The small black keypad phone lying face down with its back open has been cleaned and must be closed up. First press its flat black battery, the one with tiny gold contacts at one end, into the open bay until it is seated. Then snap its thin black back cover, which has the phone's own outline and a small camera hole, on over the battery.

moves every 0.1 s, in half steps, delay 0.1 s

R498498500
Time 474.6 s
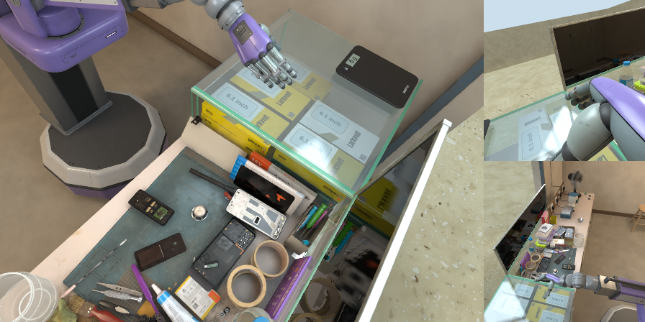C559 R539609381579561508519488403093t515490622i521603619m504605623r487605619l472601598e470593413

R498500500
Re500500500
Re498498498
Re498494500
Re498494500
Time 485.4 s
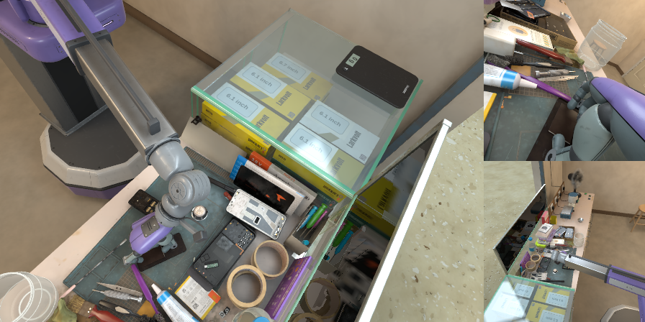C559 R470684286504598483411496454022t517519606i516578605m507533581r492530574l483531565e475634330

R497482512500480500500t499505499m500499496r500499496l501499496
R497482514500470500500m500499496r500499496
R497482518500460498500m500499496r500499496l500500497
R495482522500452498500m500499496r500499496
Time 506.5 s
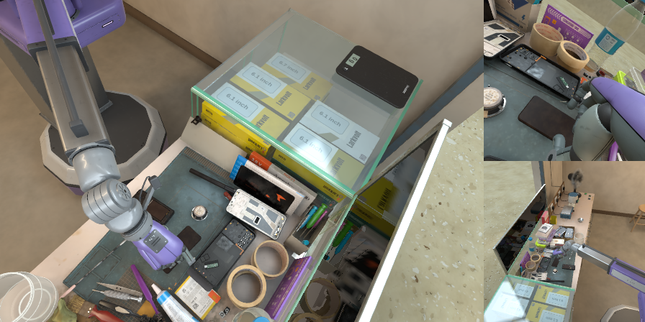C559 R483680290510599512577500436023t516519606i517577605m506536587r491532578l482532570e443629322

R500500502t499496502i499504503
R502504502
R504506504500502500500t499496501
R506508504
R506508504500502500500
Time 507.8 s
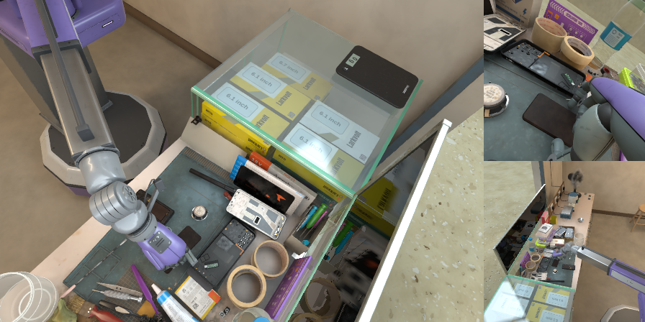C559 R485684291510599512576500435029t515514607i516581608m506536587r491532578l482532570e445632322

R500498500
hold
R500498500
R498498502
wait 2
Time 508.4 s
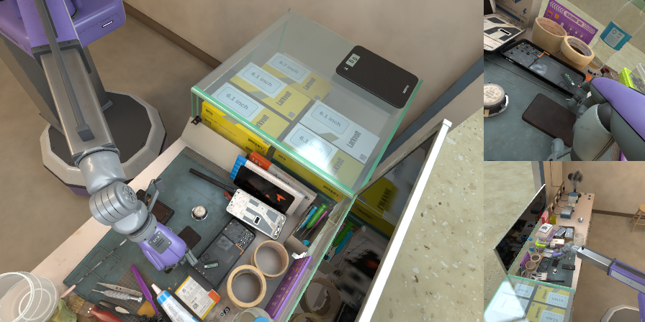C559 R485684291510599512576500435029t515514607i516581608m506536587r491532578l482532570e445632322

R498500502t501503499i500497497
R500502502t501505498i501495497
R500504502t501505498i501495498
R500504500t501504498i501496499
Rt500501500i500498499m500500499
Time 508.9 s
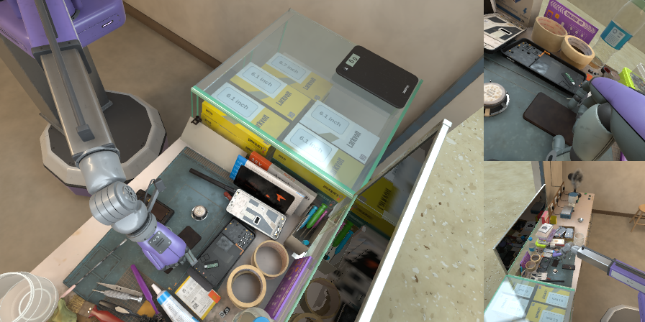C559 R485684291510599512576500435024t516518606i516578605m506536587r491532578l482532570e445633322

Rt500503500i501495499m500499496r500499496l501500497
Ri500495499m500498496l502499496
Rm500498496r500499496
Rt500504500m501498496r500499496l502500496
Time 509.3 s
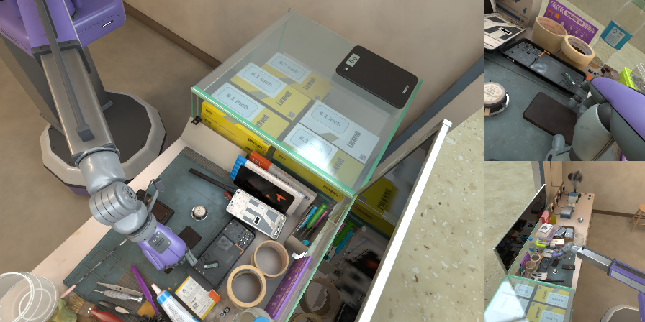C559 R485684291510599512576500435022t517518606i517577605m506535583r492531575l482532567e444633322

R498496504500502500500m501498496r500499496l501499496
R496486506500506500500m500499496r500499496
R491480512500514500500t500505499i501496500m500499496r500499496l501500496
R487478515500520500500
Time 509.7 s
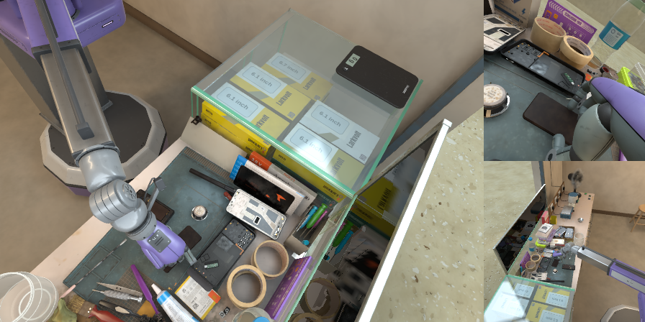C559 R484683292510599512574500433020t517519607i517576605m507533579r492530571l483530562e444632323

R485478519500528498500i501495499m500499496r500499496
R483480521500534498500
R481482525500538498500m500500497r500500496
R479484527500542498500
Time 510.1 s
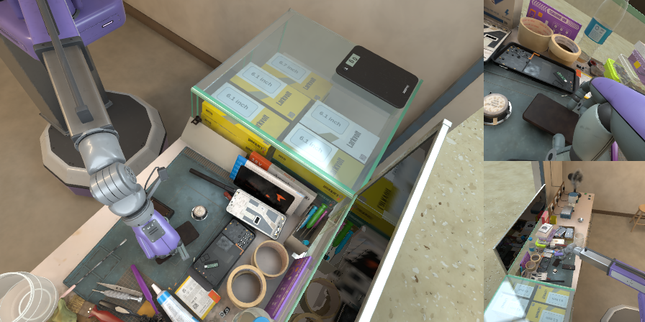C559 R482680295513599510560500420019t517519606i517576605m507532574r492529568l484531559e443629331

R479486529500542500500
R479486529498542500500
R479488531498544498500
R477490529500544498500
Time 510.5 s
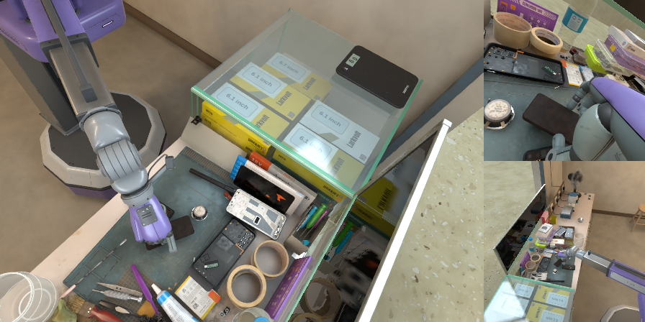C559 R478677300516599505536499407020t517519606i517576605m507532573r492529567l484531559e443627342

R479492529500544498500
R479492529500544500500
R479492531498544500500
R479494531500544498500
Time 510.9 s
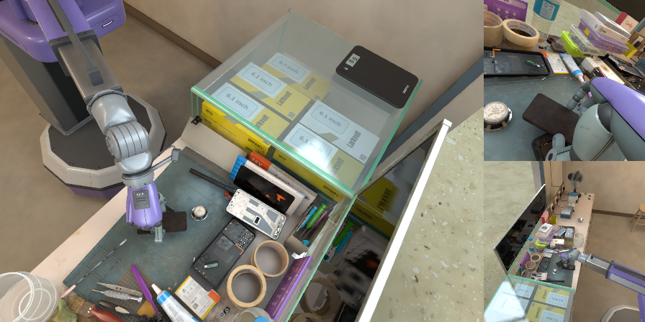C559 R474676305518598500508499400020t517519606i517576605m507532573r492529567l484531559e444626352

R479496529500542498500
R479496529500542498500
R479496527498542500500
R479498527498542500500
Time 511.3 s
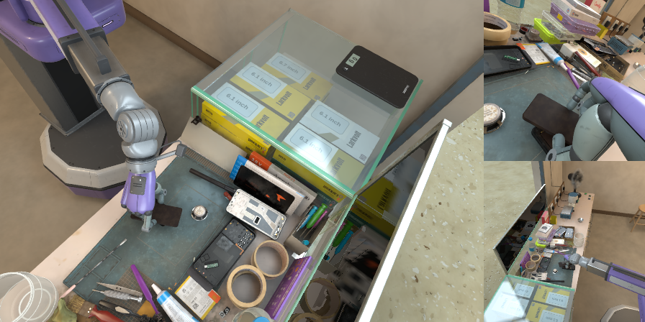C559 R470675311519598494480498402020t517519606i517576605m507532573r492529567l484531559e447626361

R483500525498540500500
R485502523500536500500
R487506519500528500500
R487510515500522500500
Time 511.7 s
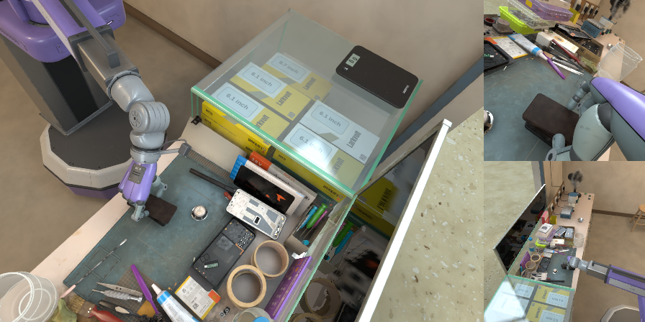C559 R467675315517598489456497410020t517519606i517576605m507532573r492529567l484531559e450626366

R491510512500514500500
R496504506
R498500502500502500500
hold
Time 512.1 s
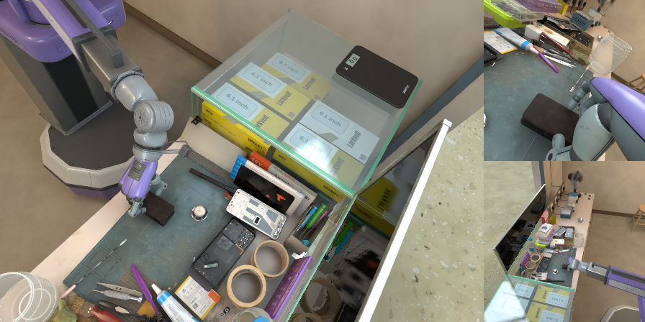C559 R465677317516598487448497414020t517519606i517576605m507532573r492529567l484531559e452628368

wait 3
R498500500
R498504498
R500508498502502498500
R500510498
R500508498
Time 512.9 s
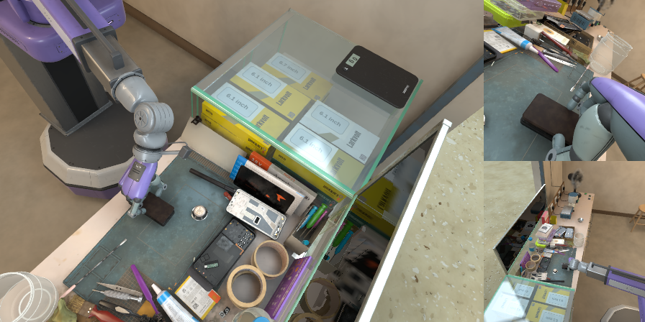C559 R465678317516598487448498415020t517519606i517576605m507532573r492529567l484531559e452628368

R498508498
R498508500
R498510500
R500508500
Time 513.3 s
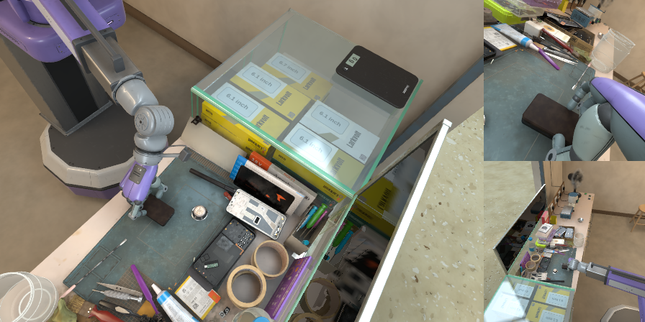C559 R465680316517598488448498415020t517519606i517576605m507532573r492529567l484531559e452630367

R500506500
R500504502
R498504502
R498504500
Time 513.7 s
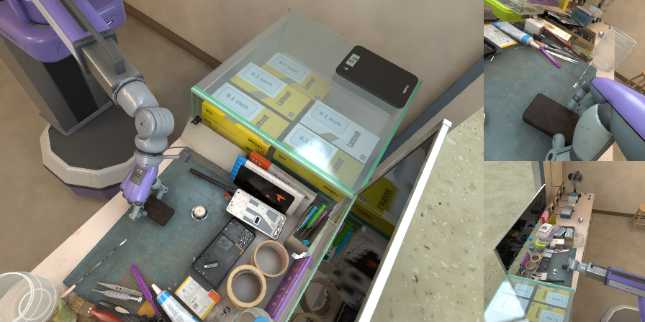C559 R465681316517598488448498415020t517519606i517576605m507532573r492529567l484531559e452631367

R498498500
hold
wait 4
R500500500
R500504500500502500500
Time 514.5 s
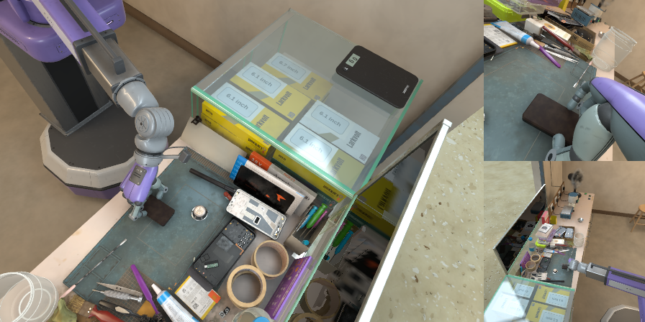C559 R465681316517598488448498415020t517519606i517576605m507532573r492529567l484531559e452631367

R500508500
R498510500
R498514500
R500516500
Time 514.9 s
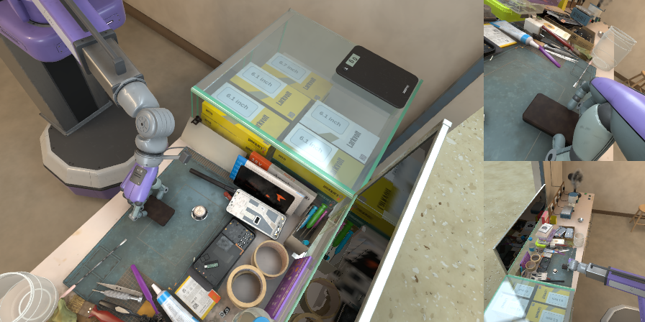C559 R465682316517598487447498415020t517519606i517576605m507532573r492529567l484531559e452631367

R500520500
R500522500
R500500500
hold
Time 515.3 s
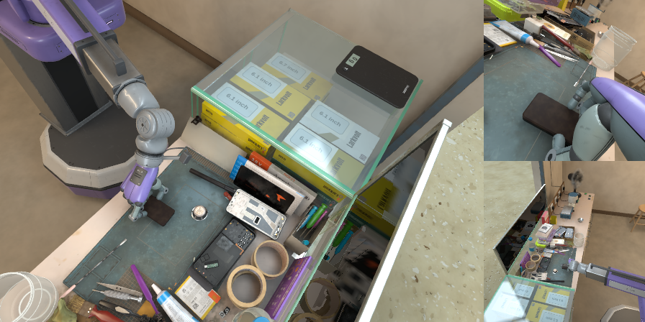C559 R465683316516598487447497415020t517519606i518576603m507532573r492529567l484531559e452632367

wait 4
R500500500t500503499i500497499
R500498500t500501500i500499500r500500499l500500501
R498496500t500499500i500501500r500500501l501500500
R498492500r499500500l501500500
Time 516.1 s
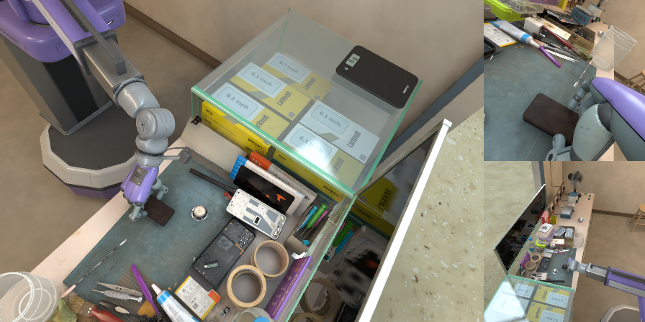C559 R465682316517598488447498415020t516519606i517576605m507532573r492529567l483531559e452631367

R498480500t500498501i500501500r500500499l501500500
R498468502t500497501i500503501m500500502r500500501l500500502
R496454504t499494504i499506506m500502508r500500503l500499505
R494442508t499491509i498509511m500503509l499501508
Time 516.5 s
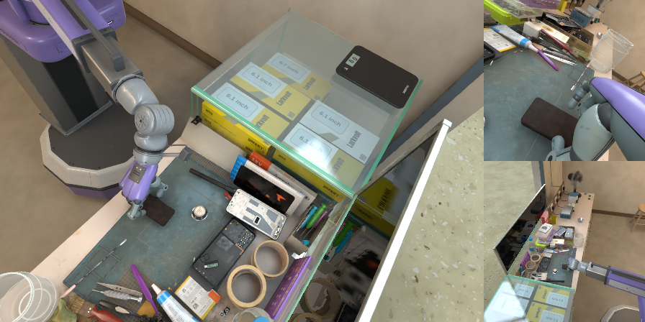C559 R465678316517598488447498415024t516516607i517578605m507532574r492529568l484531559e452629367

R491430512t499491512i498510514m500503509r500501503l499501506
R489424516t499492511i499505512m500502506r500501503l499501504
R487424517t502496506m500501504r500501503
R485430519t502497503i500502502r499501503l500501502
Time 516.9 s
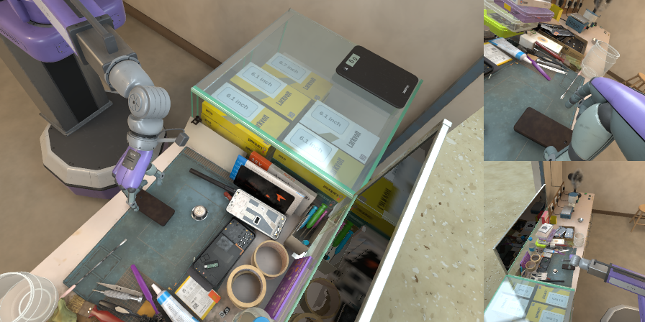C559 R464665319517598488447498415042t515505620i515589622m507535585r492530573l482531566e451619369

R485442519r499501503l500501502
R487454517m500501501r499501503l500501502
R491472512t498500500l500501502
Rt498500500l500500502
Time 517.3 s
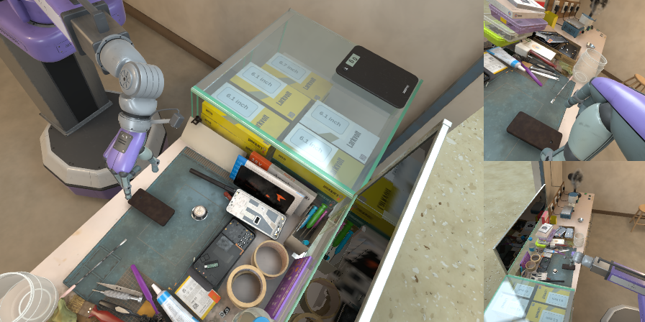C559 R461655322517598488447498415045t517504622i515591622m507536586r491531577l482532568e448609372

hold
hold
Rl500500501
hold
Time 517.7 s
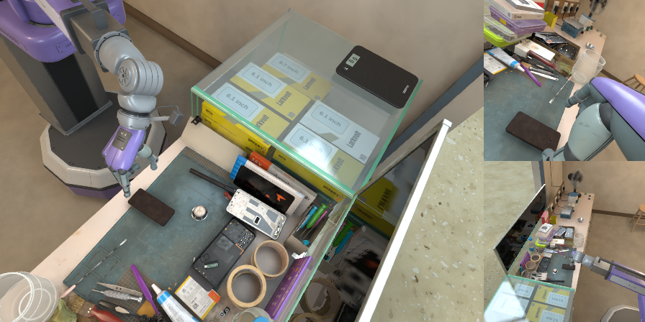C559 R461654322517598488447498415045t515504622i515591622m507537587r491531578l482532569e448608373

R498500500
Rl501500501
hold
hold
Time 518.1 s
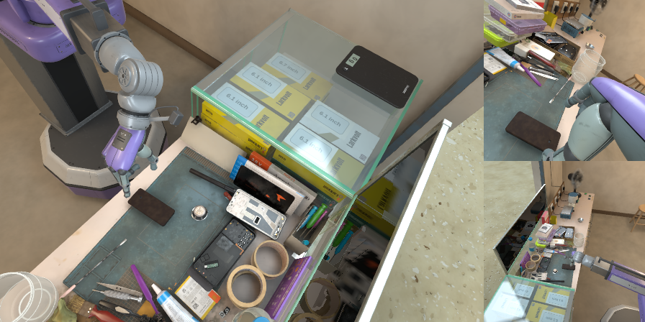C559 R461654322517598488447498415045t515504622i515591622m507537587r491531578l482532570e448608373

done
